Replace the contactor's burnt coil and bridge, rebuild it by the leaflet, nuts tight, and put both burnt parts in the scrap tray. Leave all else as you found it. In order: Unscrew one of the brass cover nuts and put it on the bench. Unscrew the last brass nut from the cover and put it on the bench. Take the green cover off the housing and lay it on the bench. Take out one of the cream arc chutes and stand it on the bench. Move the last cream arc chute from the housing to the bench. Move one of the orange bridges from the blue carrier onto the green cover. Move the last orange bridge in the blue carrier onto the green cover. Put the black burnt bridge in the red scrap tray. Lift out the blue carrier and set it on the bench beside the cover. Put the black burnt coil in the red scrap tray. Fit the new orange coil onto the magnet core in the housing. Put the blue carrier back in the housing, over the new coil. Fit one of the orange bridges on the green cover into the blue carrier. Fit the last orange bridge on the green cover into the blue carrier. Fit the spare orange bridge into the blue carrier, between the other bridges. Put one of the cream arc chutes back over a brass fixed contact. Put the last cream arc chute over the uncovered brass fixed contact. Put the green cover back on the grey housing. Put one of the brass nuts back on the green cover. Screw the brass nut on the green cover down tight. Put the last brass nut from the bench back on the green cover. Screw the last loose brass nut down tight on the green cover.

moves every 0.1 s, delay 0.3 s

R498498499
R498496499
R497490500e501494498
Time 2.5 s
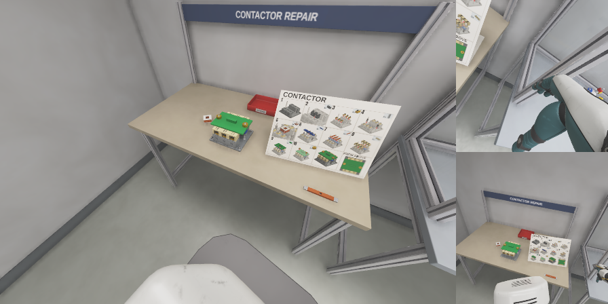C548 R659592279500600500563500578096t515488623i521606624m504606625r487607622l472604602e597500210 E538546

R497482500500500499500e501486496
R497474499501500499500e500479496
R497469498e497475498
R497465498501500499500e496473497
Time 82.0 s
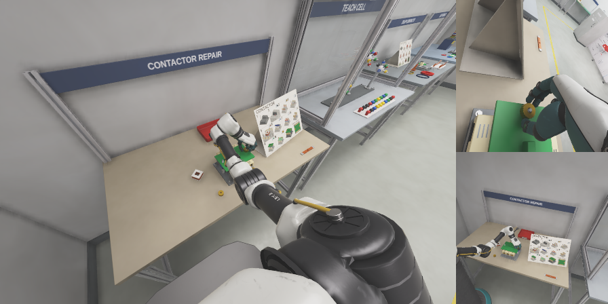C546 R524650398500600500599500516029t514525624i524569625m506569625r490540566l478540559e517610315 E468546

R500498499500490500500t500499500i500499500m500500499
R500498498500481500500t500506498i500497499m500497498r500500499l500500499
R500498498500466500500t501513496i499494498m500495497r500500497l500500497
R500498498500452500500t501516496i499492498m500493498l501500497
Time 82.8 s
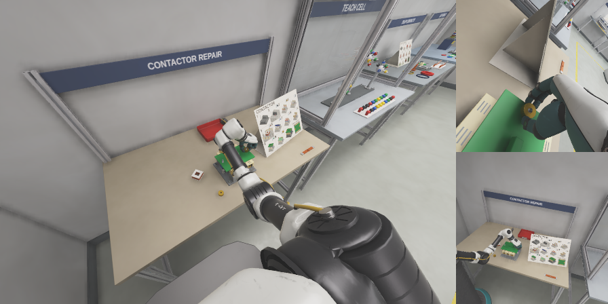C546 R524650398500600499576500565020t516530623i524566625m506565624r490540563l479539557e525619307 E468546

R500498499500442500500t499513496r500500497l500500498
R500498498500443501500
R500498498500446501500
R500498498499448501500r499501498l500501498
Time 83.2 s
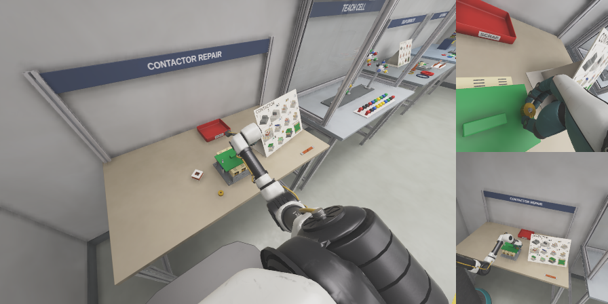C546 R524649398501600500507500600020t516530624i524566625m506564625r491540560l479540554e544623300 E468546

R500498499499451501500
R500498499499452501500
R500498499499453501500r500502499l500501499
R500498499499452500500
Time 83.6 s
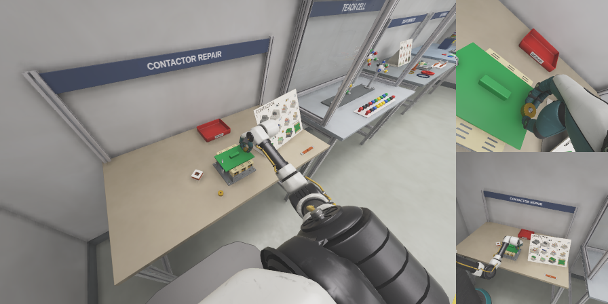C546 R524649398501600500437500578020t515530624i524566625m506565625r490540557l479540552e562616303 E468546

R500498498500455500500
R500498498500470501500
hold
R500498497
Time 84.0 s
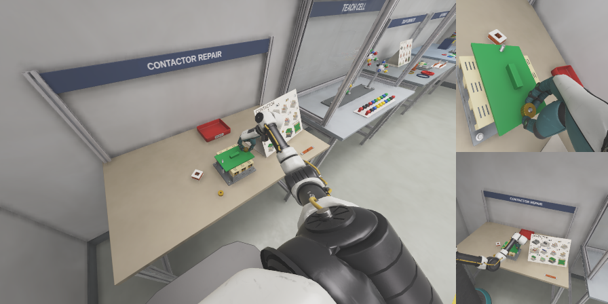C546 R524649398501600500403501523020t515530624i524566625m506565625r490542556l478542551e559607315 E468546

hold
hold
Rt500507499i499496499m500496499
R500498498500505499500t501500500i500501500m500499500
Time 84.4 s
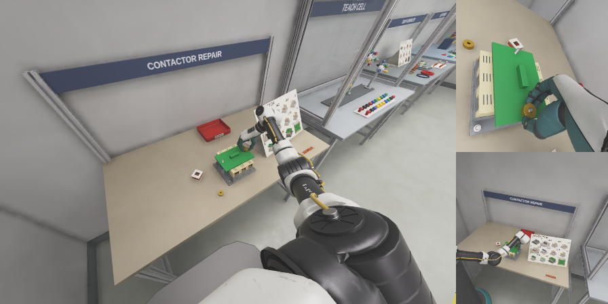C546 R524649398500600500400500505020t515530624i524565625m506565625r490542556l478542551e553602320 E468546

R500498498500521499500t500498500i500502500m500502500
R501499498500537499500t500498500i500503500m500503500
R500499497500546500500
R499498497501548501500
R498498498501549501500
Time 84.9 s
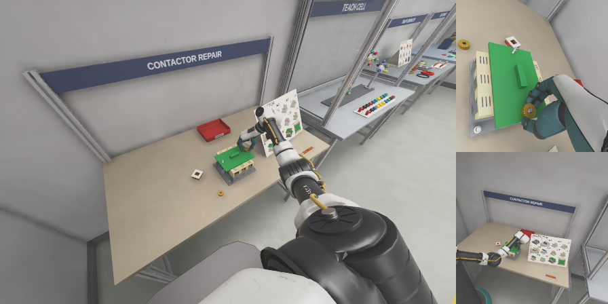C546 R524649398501600500401501516023t515528624i524567625m506566626r490542556l478542551e555604318 E468546

R498498498501549500500
R498498499500551500500m500499499
R498498499500554500500
R498499500500558500500
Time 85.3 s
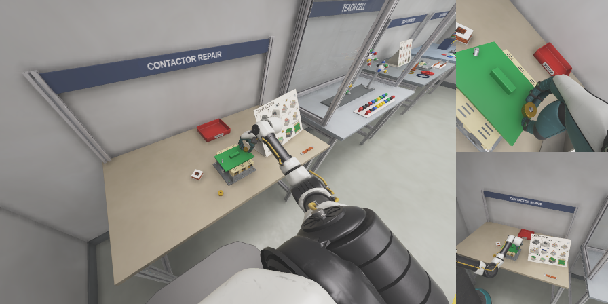C546 R524649398500600500431500572027t515527624i524569625m506569626r490542556l478542551e564613306 E468546

R498499499500560499500
R498499499499560499500t500499500m500501500r500500503l500499503
R498498499499561499500t500498500r500499504
R498498500499561499500r500498507l501498506
